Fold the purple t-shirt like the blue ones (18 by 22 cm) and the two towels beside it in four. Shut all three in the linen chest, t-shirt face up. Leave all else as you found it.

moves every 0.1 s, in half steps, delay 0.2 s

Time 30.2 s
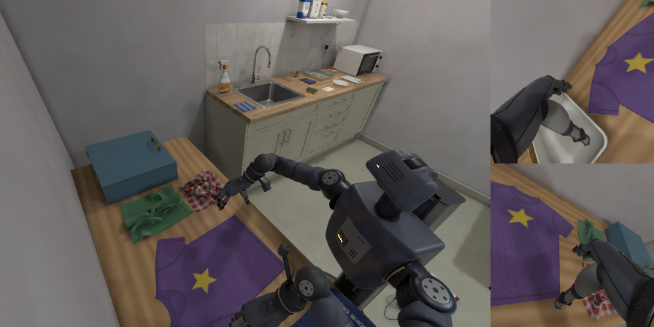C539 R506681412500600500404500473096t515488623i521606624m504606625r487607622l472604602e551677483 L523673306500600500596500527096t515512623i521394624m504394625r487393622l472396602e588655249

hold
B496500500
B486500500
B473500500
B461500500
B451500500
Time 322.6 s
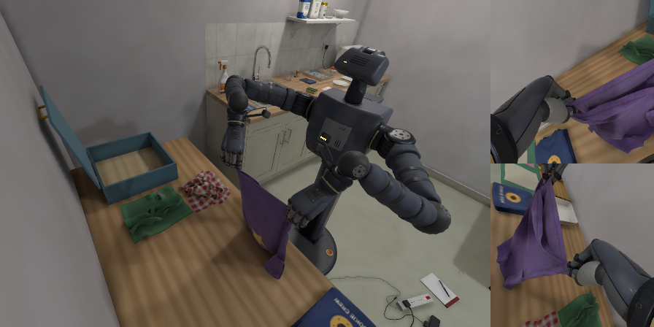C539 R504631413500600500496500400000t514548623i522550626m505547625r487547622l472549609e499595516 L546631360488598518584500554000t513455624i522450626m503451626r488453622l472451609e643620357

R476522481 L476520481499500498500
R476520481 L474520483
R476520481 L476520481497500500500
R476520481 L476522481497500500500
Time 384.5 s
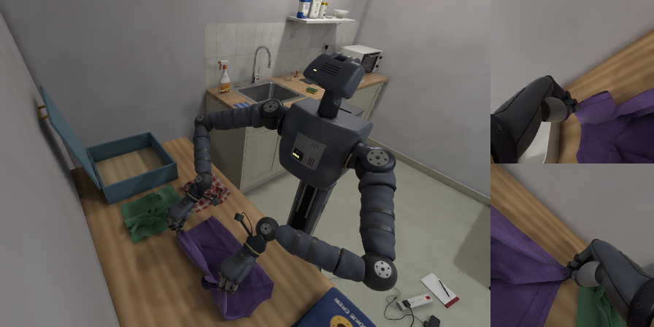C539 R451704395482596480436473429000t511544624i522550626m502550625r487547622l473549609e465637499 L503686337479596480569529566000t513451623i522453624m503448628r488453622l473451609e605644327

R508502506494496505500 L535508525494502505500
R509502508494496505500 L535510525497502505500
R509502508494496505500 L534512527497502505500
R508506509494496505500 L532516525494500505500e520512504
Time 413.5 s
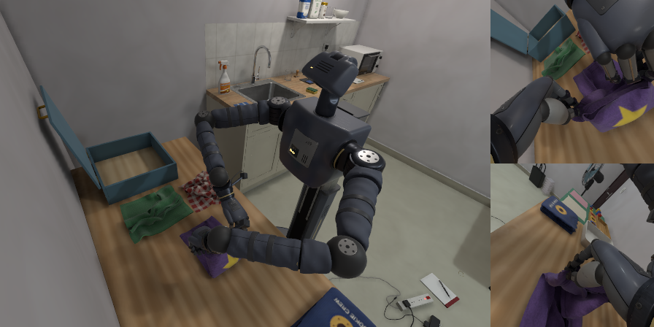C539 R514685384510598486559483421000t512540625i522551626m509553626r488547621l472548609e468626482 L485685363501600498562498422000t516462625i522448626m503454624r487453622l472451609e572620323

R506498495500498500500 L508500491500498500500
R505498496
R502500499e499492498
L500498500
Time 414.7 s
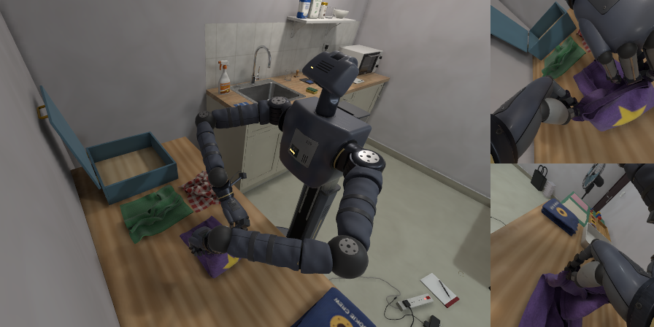C539 R513685386512598484560480423000t512540625i522551626m509553626r488547621l472548609e468627485 L484685363502600498564497423000t516462625i522448626m503454624r487453622l472451609e571620324

R472506532493498495500 L472506532497500497500
R472508532493498495500 L473508534497500497500e461494526
R471510533495498494500 L473508534495500497500
R472510535495498494500e508512540 L472508532
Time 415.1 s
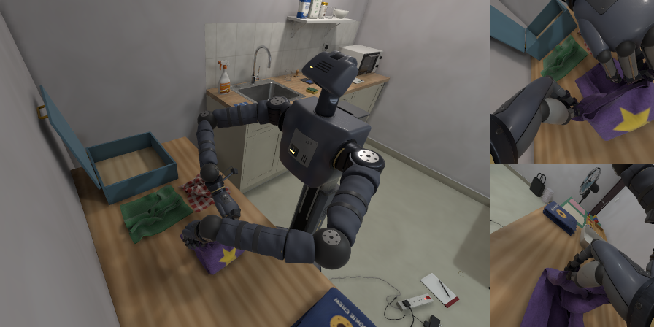C539 R505686394516596479561473425000t512540625i522551626m509553626r488547621l472548609e470633499 L477686372505600495564493423000t516462625i522448626m503454624r487453622l472451609e560619331

R473512534495500494500 L473512534496500498500
R474516531493500495500 L475516532496500498500
R475520529495498497500 L477518531497500497500
R477520528496498495500 L477520528497500497500
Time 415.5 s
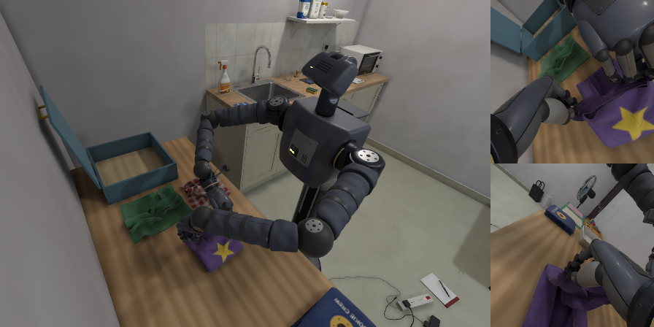C539 R500688400521595475560468427000t512540625i522550626m509553626r488547621l472548609e471635505 L472688378507599492564489424000t516462625i522448626m503454624r487453622l472451609e554619336

R480520525496498495500 L480520525496500498500
R481518521496500495500 L483518523496500498500
R488514516497500497500 L488512516
R492510512 L492508509499500498500
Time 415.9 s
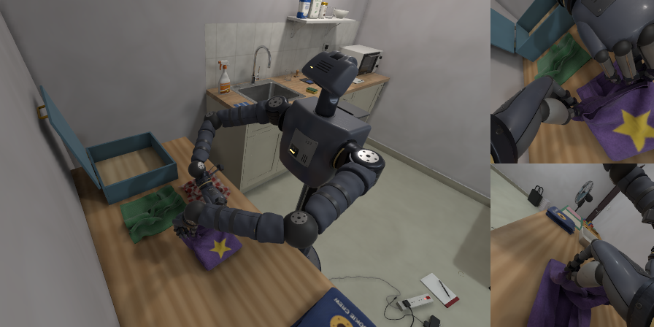C539 R494693407524593471559462429000t512540625i522550626m509553626r488547621l472548609e475641512 L466693385509599489563486424000t516462625i522448626m503454624r487453622l472451609e546622344

R497504505 L497504505
hold
hold
hold
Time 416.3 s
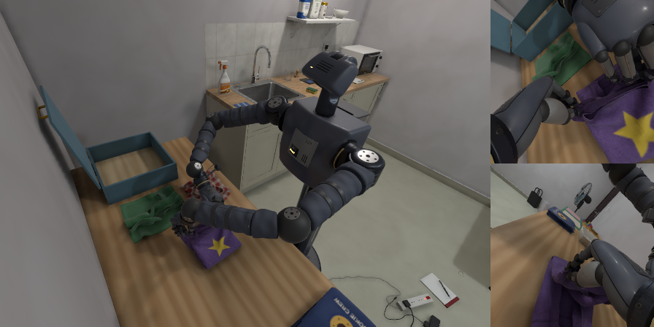C539 R492695409525592470559461429000t512540625i522550626m509553626r488547621l472548609e475642514 L464695387510599488563484424000t516462625i522448626m503454624r487453622l472451609e544623346

L500500500
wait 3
R498504504497500500500 L498504504
R495508510 L494508508499500498500
R489514515497500497500 L489512515
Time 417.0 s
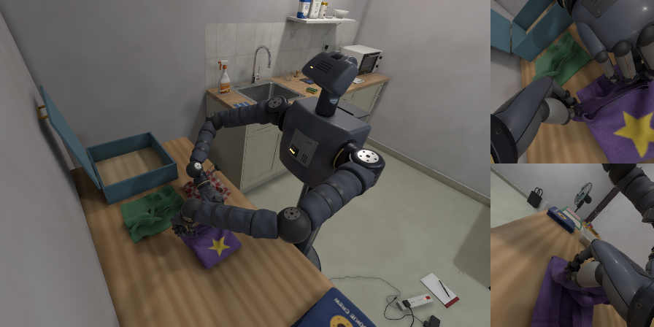C539 R492695409525592470559461429000t512540625i522550626m509553626r488547621l472548609e476642514 L464695387510599488563485424000t516462625i522448626m503454624r487453622l472451609e544623347

R484516519497500497500 L486516517497500500500
R484520519497500497500 L486520517497500500500
R486520517496500498500e505506509 L488520516497500497500
R488522516496500498500 L489520515
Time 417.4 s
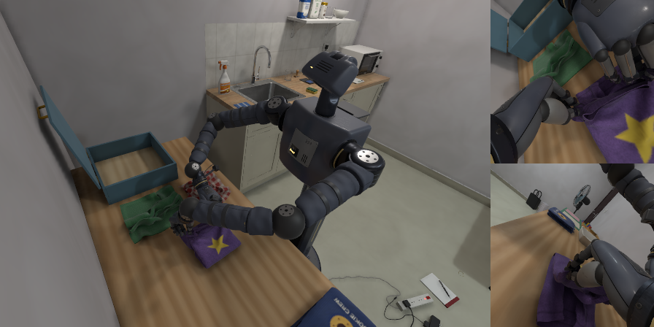C539 R490698412527591468558459430000t512540625i522550626m509553626r488547621l472548609e477643516 L462698390511599487563483424000t516462625i522448626m503454624r487453622l472451609e542625350

R488522516497500497500 L489520515497500500500
R488522516497500497500 L489522515496500498500
R489522515497500497500 L489522515
R491522513 L492522512497500500500
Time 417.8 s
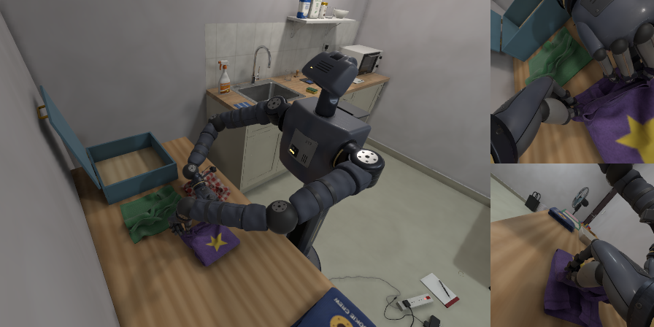C539 R487703416529590466557455431000t512540625i522550626m509553626r488547621l472548609e478646518 L459703393512598485563480425000t516462625i522448626m503454624r487453622l472451609e539628356

R492520509499500498500 L492518509497500500500
R495514507 L494514505499500498500
R497510505499500498500 L498510504
L500504503
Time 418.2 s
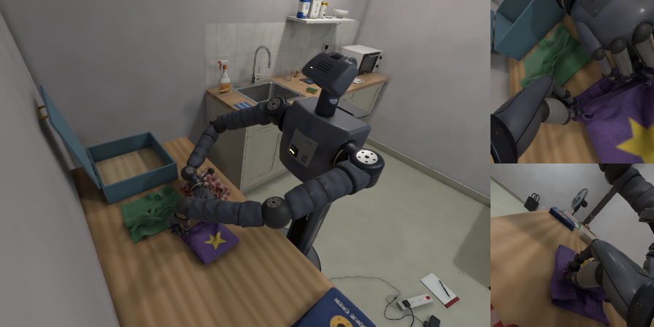C539 R485708419530588464557453432000t512540625i522550626m509553626r488547621l472548609e480649518 L457708396514598483563478425000t516462625i522448626m503454624r487453622l472451609e536631364

hold
L500500500
L500500500
hold
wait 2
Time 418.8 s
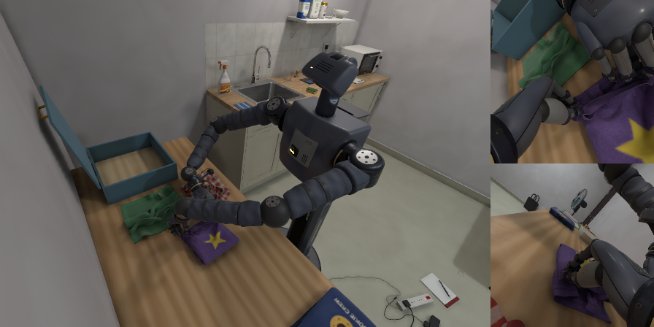C539 R485709419530588464556453432000t512540625i522550626m509553626r488547621l472548609e481649518 L457708396514598483563478425000t516462625i522448626m503454624r487453622l472451609e536632364

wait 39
R498502501501500502500t509544474i497476487m496486492r500501500l500501500 L500500503t506455474i496527486m502510494e503510503
R498502504504500505500t507529485i498487494m496492495r499506501l499506501 L498502504501500502500t503470485i498515493m501502497r500494500l499495500e503514503
R497504505508500506500t504504496i499506500m495504498r499514501l499512501 L495504507503500503500t500494496i499496499m500489500r500490500l499489501e503514503
R495504507509500508500t504489500i500515501m497510499r500516500l500517500 L495504510504500505500t499509499i499487500m500484500r500486500l500485500e500514503
R494504508509500508500t505487500i500515499m498511499l501514500 L494504511505500503500t499512500i500487499m501484501r501491499
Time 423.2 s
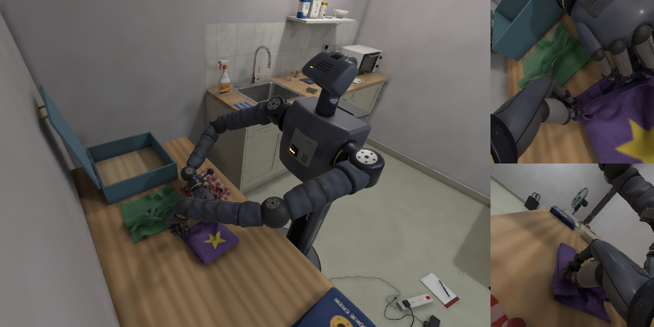C539 R484709419529589465557455432000t511541625i521551626m508554626r487548621l472550609e480648518 L457709397514598483563479425000t516461625i522448626m504453625r487452622l472450609e536634365

R492502509509500508500t503485501i500512498m499509500r501507500l501507499 L494502511505500503500t500515501i500489499m501488501r500491500
R494502511509500508500t501494500i500503499m499503500l501503499 L493504514503500503500t500506501i500497500m500496501l501495500
R492502509511500509500t500499501m500500501r500501500 L492502512503500503500t500501500
R491502511511500509500i500497501 L492502512504500505500
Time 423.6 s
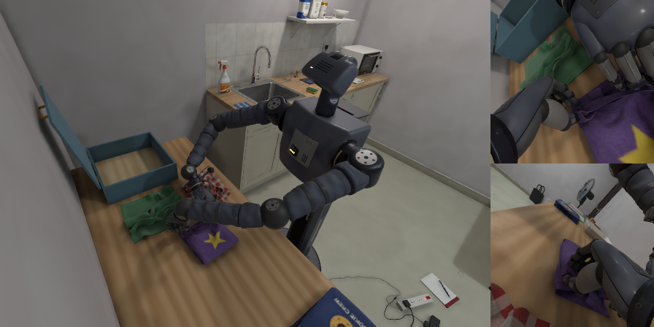C539 R482710422523593473560464428023t516528624i521567625m504566625r488565622l472567610e479645519 L455710399511599487563483424023t515472624i521434625m504434625r488437621l472436609e536636366

R492502512509500508500 L491502513504500505500
R491500513509500508500i500499500 L489500515505500503500t500499500
R489498515508500506500e493480504 L489500515505500503500
R488498516507498505500 L489500518
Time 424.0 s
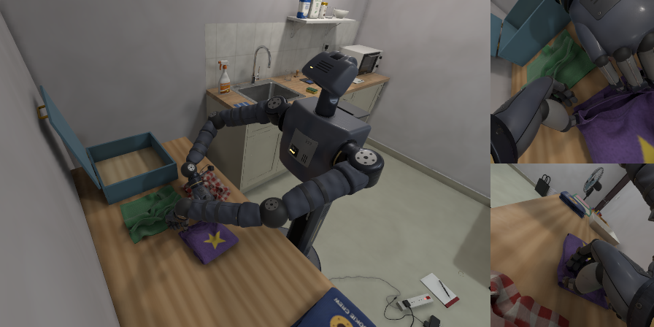C539 R480711424517596479561473426022t516528625i521565626m504565626r487565622l473568609e478643519 L453710402508599489564487424022t515472624i521435626m504435626r487435622l473433610e536637368

R486500517507500505500 L487500519503500503500
R487500519507500505500 L486500517504500505500
R489498518505500506500 L488500516504500505500
R491496511505500506500 L492494512504500505500
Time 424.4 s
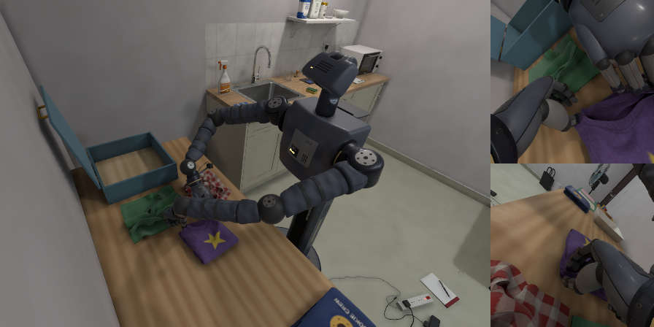C539 R477711428513598485563480425021t516528625i521565625m504565626r487565622l473568609e477639520 L450710406506600493564490424021t515471624i521435626m504435626r487435622l473433610e535638373

R494490505507500505500 L495490507
R498484501507500505500 L498484501501500502500
R503478500 L500478500
R502476499501500502500 L502476499
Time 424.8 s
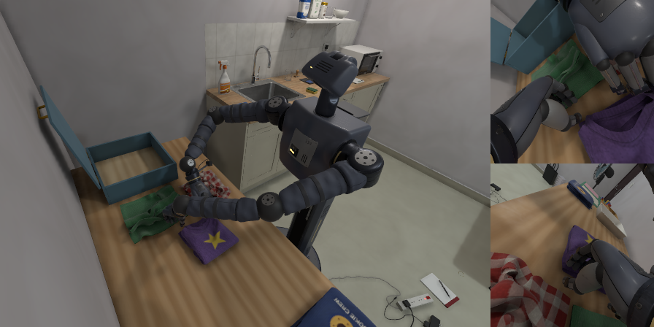C539 R475709431509599489563486424021t516528625i521565625m504565626r487565622l473568609e476637522 L448709409503600495564494423021t515471624i521435626m504435626r487435622l473433610e534639375

R502476499 L502478499
R502476499 L502478499
R502476499501500502500 L502476499
R502480499 L500478497
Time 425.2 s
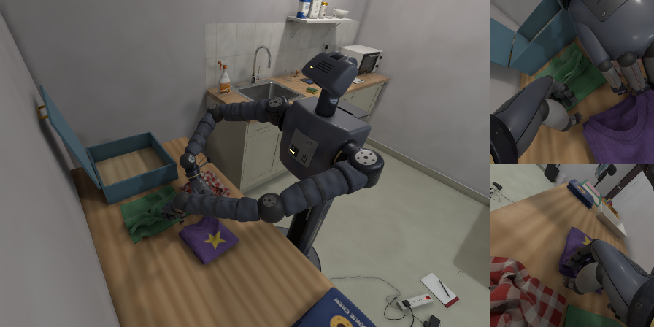C539 R475704431507599491564488424021t516528625i521565625m504565626r487565622l473568609e476634523 L448704409503600495564494423021t515471624i521435626m504435626r487435622l473433610e534636371

R502484499 L502484499
R502486499 L502488499
R502490499 L500490500
L500494500
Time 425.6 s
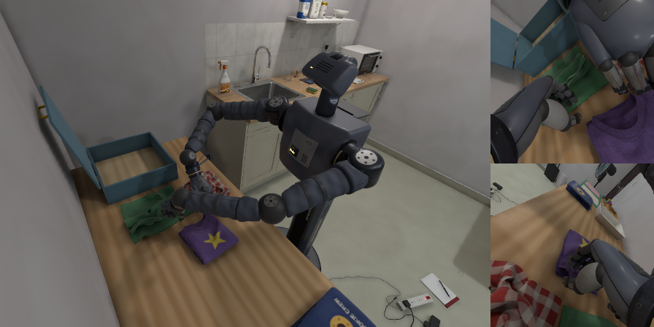C539 R476700431507599491564489424021t516528625i521565625m504565626r487565622l473568609e475633523 L448700408503600496564495423021t515471624i521435626m504435626r487435622l473433610e534634369

hold
hold
hold
R502500496t499493500i500507500m500507500r500507500l500507500 L505500496t500507500i500493500m500493500r500492500l500493500
R505500490t499490500i500510500m500510500r500511500l500510500 L506500492499500498500t500510500i500490500m500490500r500489500l500490500
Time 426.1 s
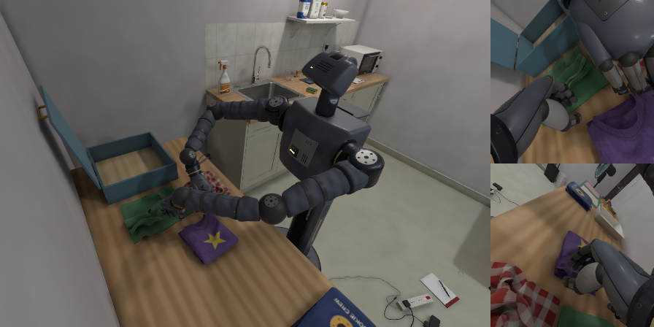C539 R476699431507599491564489424021t516528625i521565625m504565626r487565622l473568609e475632523 L449699408503600496564495423021t515471624i521435626m504435626r487435622l473433610e534634368

R509500487499500498500i500509500 L509502487496500495500
R511502485497500497500r500505500e495500488 L514504483495500494500e505488488
R511506482497500497500 L515506484493500495500t500502500
R511508482497500497500 L514508485493500495500
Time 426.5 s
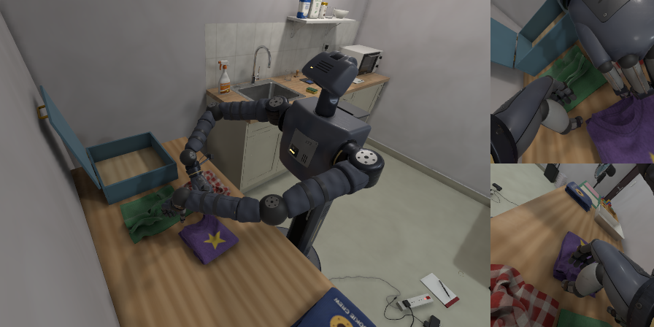C539 R477699428508599491564488424040t514519625i521574625m504574626r487575622l473577609e475632522 L450699406505600494564492423040t515480624i521426626m504426626r487425622l473423610e535633366

R511512485496500498500 L514512485495500494500
R509514487496500498500 L511514485495500494500
R509516489 L509516487
R508520491 L508518491
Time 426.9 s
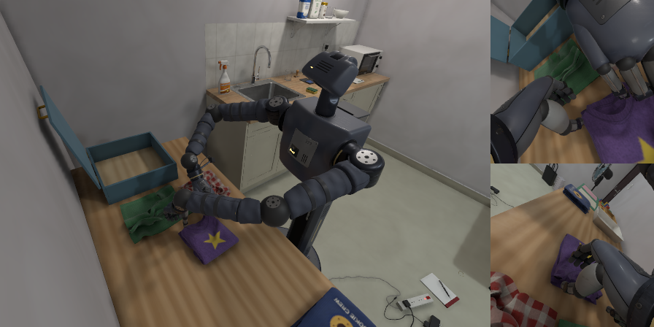C539 R479701425509599488563485424041t514519625i521575625m504575626r487576622l473577609e475635519 L453701402509599489563486424042t515481624i521425626m504425626r487424622l473423610e536632365

R505520493 L506520492
R505516496 L505518496
R503512497 L502514499
R502510499 L500508500
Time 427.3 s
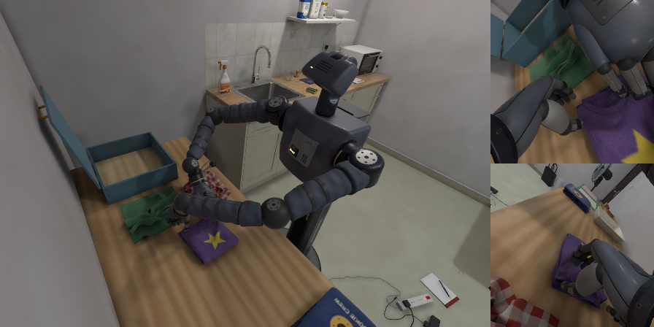C539 R481705423510599488563484424041t514519625i521575625m504575626r487576622l473577609e475637517 L455705400510599488563484424042t515481624i521425626m504425626r487424622l473423610e537635364

hold
hold
hold
hold
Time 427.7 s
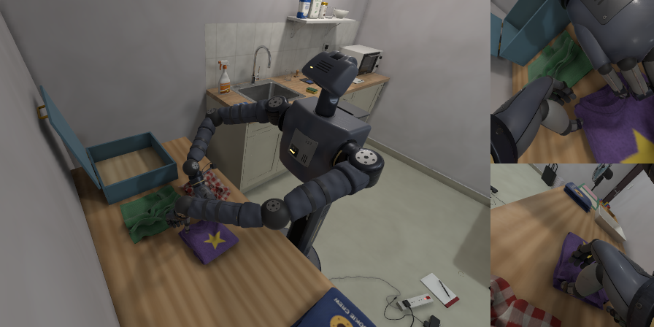C539 R481707422510599488563484424041t514519625i521575625m504575626r487576622l473577609e475638517 L455707400510599488563484424042t515481624i521425626m504425626r487424622l473423610e537635365

hold
L503500500
hold
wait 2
R500504500 L501504502
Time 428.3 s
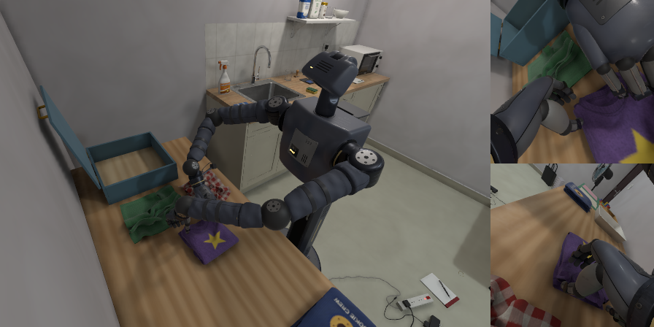C539 R481707422510599488563484424041t514519625i521575625m504575626r487576622l473577609e475638517 L455707400510599488563484424042t515481624i521425626m504425626r487424622l473423610e537635364

R500508500 L501508502
R500514500 L501514502
R500518500 L500518500
R501518502 L500518500
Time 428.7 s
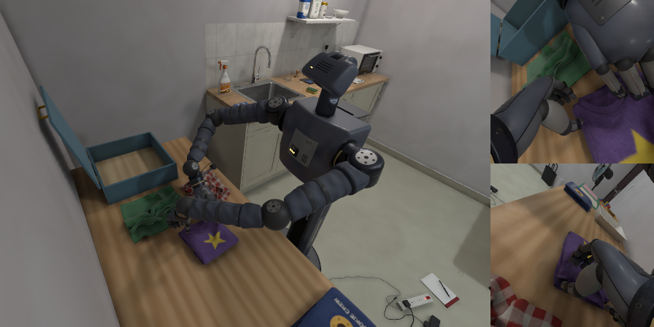C539 R481709423510599488563484424041t514519625i521575625m504575626r487576622l473577609e475639517 L456709401510599488563484424042t515481624i521425626m504425626r487424622l473423610e537636365

R501518502 L501516502
R500518500 L503518500
R500518500 L503518500
R500516500 L500516500
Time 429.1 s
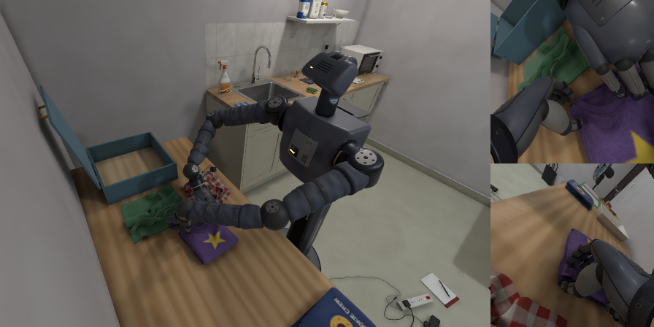C539 R481713423510599488563484424041t514519625i521575625m504575626r487576622l473577609e476640516 L456712401510599488563484424042t515481624i521425626m504425626r487424622l473423610e537638366

R500514500 L500514500
R498510501 L501512502
R498508501 L503508500
hold
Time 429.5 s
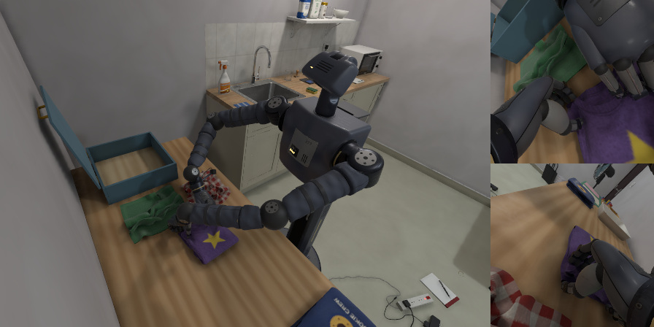C539 R481716423510599488563484424041t515519625i521575625m504575625r487576622l473577609e476642515 L456716401510599488563484424042t515481624i521425626m504425626r487424622l473423610e537640368

Rt500499500
Rt500499499
R501508502
Rt500505500i500496500m500496500r500496500l500495500e497496497 Lt500495500i500505500m500505500r500504500l500502500
Rt500504501i500495500m500495500r500495500l500494500 Li500506500r500505500l500503500
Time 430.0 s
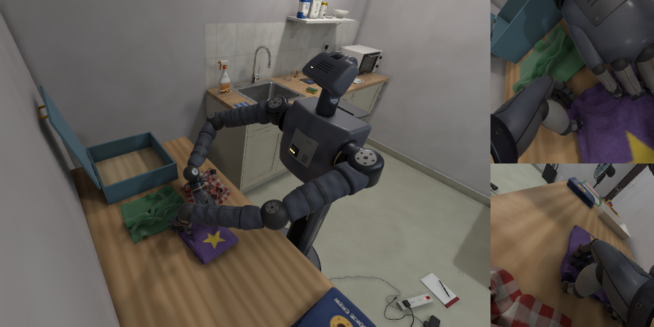C539 R481716423510599488563485424041t515519624i521575625m504575625r487576622l473577609e476642515 L456716401510599488563485424042t515482624i521425626m504425626r487424622l473423610e537640368

Rm500495500r500495500l500494500 Lt500495500m500506500r500505500l500504500
Rt500505500i500495500m500495500r500495500l500495500 Lt500495500i500506500m500506500r500505500l500503500
Rt500506500i500495500m500495500r500495500l500495500 Lt500495500i500506500m500506500r500505500l500504500
Ri500495500m500495500r500495500l500495500 Lt500495500i500506500m500506500r500505500l500504500
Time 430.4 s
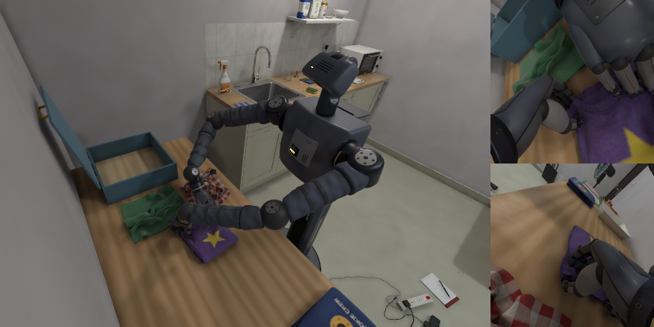C539 R481716423509599488563485424034t515521625i521570625m504570626r487570622l472571609e476641515 L456716401510599488563485424032t515478625i521431626m504431626r487430622l473427610e537641368

Rt500506500i500495500m500494500r500495500l500495500 Lt500494500i500507500m500506500r500505500l500504500
Rt500506500i500495500m500494500r500495500l500495500 Lt500494500i500507500m500506500r500505500l500505500
Rt500506500i500494500m500494500r500495500l500495500 Lt500493499i500507499m500506499r500505500l500505500
Rt500506500i500494500m500494500r500495500l500496500 Lt501493499i500508499m500506499r500505500l500506500
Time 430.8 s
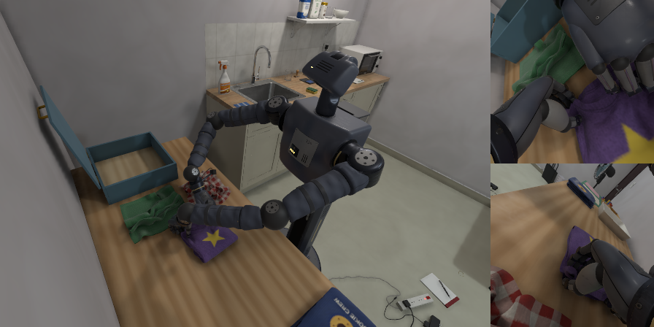C539 R481716423510599488564484424024t515526625i521566626m504565626r487565622l472565609e476642515 L456716401510599488563484424022t514474625i521437626m504438626r487435622l472431610e537641368

Rt500506500i500494500m500494500r500494500l500495500 Lt501492499i500508499m500506499r500505500l500506500
Rt500507499i500493499m500494499r500494500l500495500 Lm500505500r500505500l500506500
Rt501508499i500492499m500499499r500494500l500495500 Lt501494499i500506499m500505500r500506500l500506500
Rt501508499i500492499r500494499l500495500 Lt501498499i500507499m500505500r500506500l500506500
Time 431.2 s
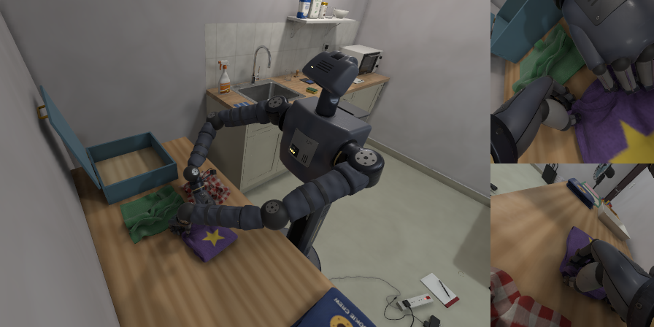C539 R481716422510599487563484424014t514531625i521561626m504560626r487559622l472559609e476642515 L456716401510599488563484424011t514470625i521444626m504444625r487442622l472438610e537640368

Rt501503499i500493499r500493499l500495500 Lm500506500r500506500l500506500
Rt502512496i499493497m500496499r500495499l501498500 Li500507498m500506499r500506500l500506500
Rt504528488i498484493m501491497l501499500 Lt501488497m500503498r500505500l500507499
Rt506542478i498477488m501487495 Lt503471491i498514494m501506496
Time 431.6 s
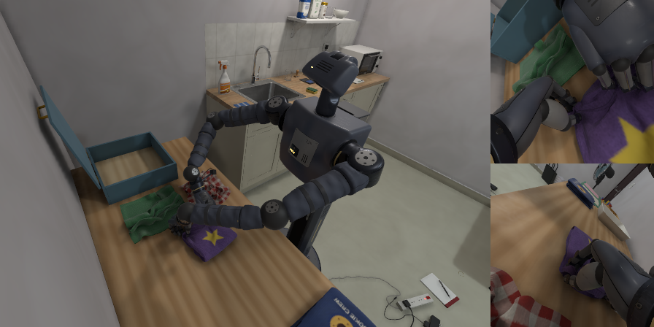C539 R481716422510599487563484424010t514533625i522557627m504560625r487554622l472553609e476642515 L456716401510599488563485424009t515472625i521448626m504449626r487449622l472445610e537640368

Rt507542476i498475488m501488495r501497499 Lt505457480i497521489m501510493
Lt506456476i497524487m501512493
L499504498t507457476i498525487m502513493
Rt506540476i497474487m500487494r500496499l500499500 Lt507457477
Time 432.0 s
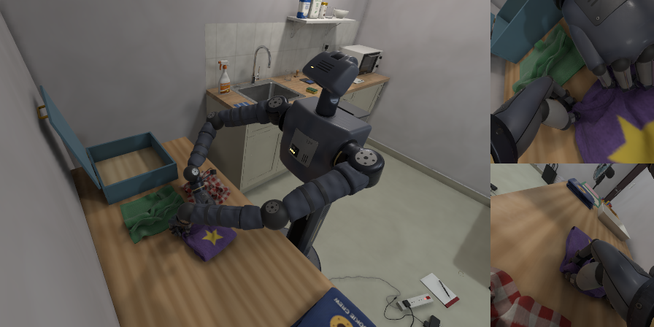C539 R481716422510599487563484424003t515539624i522557626m505558625r487554622l473553609e476642515 L456716401510599488563484424002t514467624i521450625m503449625r487453622l472451609e537640368

hold
Rr501492496 Lt506457476i497526486m500515492
Rl500499500 Lm501516492
Rr502493497
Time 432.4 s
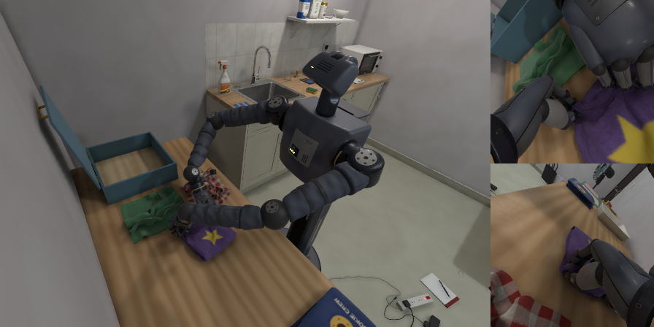C539 R481716422510599487563484424002t515539624i522557626m504557625r487553623l473552609e476642515 L456716401510599488563484424002t515466624i521450626m504448626r487453622l472451609e537640368

R500504503 L500500497
R501498502503500500500r501496498 L500494497t507456476
R503490500504500502500 L502486496501500502500
R504478499504500502500t506540476 L503476495503500503500
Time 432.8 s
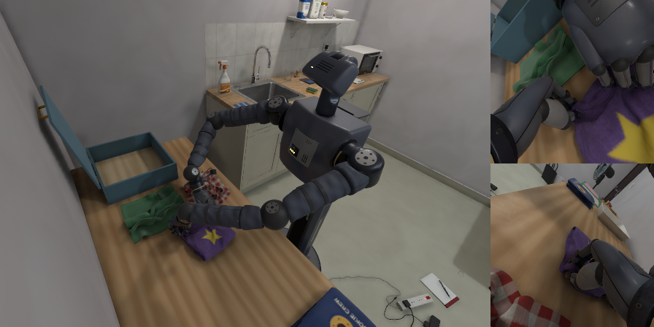C539 R481715422510599487563484424002t515539624i522557626m504557625r488549621l472551609e476642515 L456715401510599488563484424002t515466624i521450626m504449626r487453622l472451609e537640368

R505472496504500502500i497473487 L505470493503500503500i496527486e508482469
R506470495504500502500 L505468493503500503500m502517491e506480471
R503468495503500503500 L505470493504500502500e509484474
R503468495503500503500 L503470495504500502500t507455475e509486477
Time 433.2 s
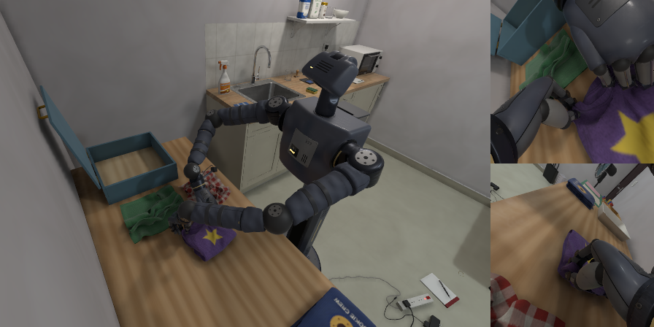C539 R482710422508599490564487424002t515540624i521557626m504557625r488548620l472551609e475639515 L457710400508599490563487424002t515466624i522450625m504448627r487453622l472451609e538638363

R505472496m501487494 L505472496503500503500e507486478
R505476496504500502500 L505476496503500503500
R503480497 L502480496
R503486497501500502500t507541476 L502486499503500500500
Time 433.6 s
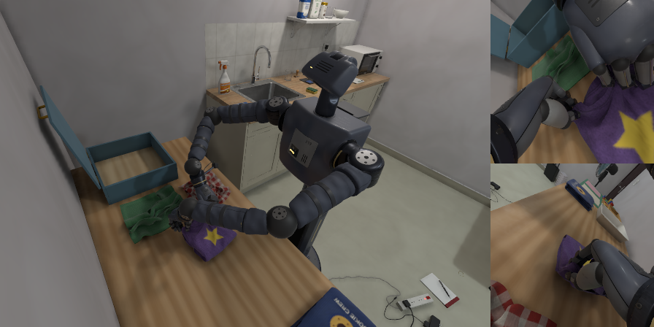C539 R483704421507599492564490424002t514540624i520557626m504557625r488548620l472551609e473635515 L458704399506600492564490424001t515466624i522451625m502449627r487453622l472451609e540634357

R500492500 L502492499
hold
hold
hold
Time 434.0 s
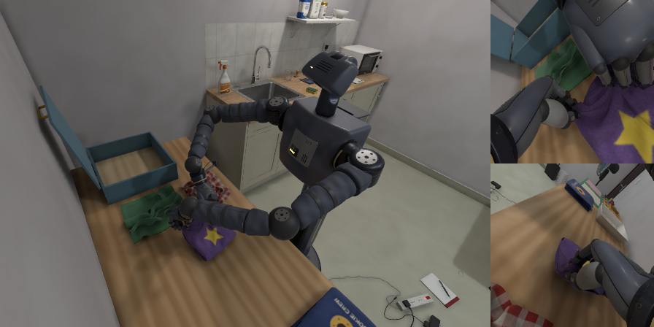C539 R483701421506600493564491424002t514540624i520557626m504557625r488548620l472551609e473633515 L458701398505600494564492424001t515466624i522451625m502449627r487453622l472451609e541633355

hold
R503492495 L505492496
R508482491501500502500 L506482492
R512472487 L509472487501500502500
R514468483501500502500 L514468483503500503500
R514464480503500503500 L516464481
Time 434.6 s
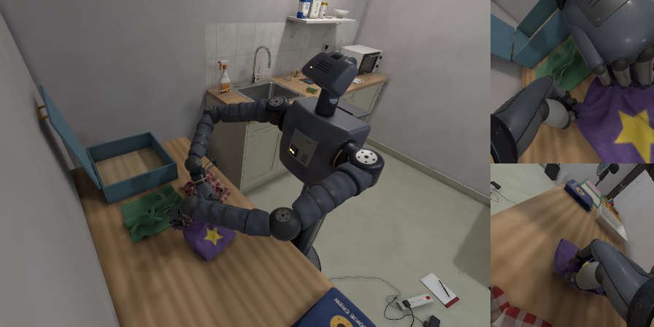C539 R484699419505600494564492424002t514540624i520557626m504557625r488548620l472551609e472632514 L459698397505600494564492424001t515466624i522451625m502449627r487453622l472451609e542632352

R516464481 L516464481503500500500
R514464483503500500500e491480484 L516464481503500500500
R514464483503500500500e490474482 L514464483503500503500
R514462483503500503500e491478481 L514462483
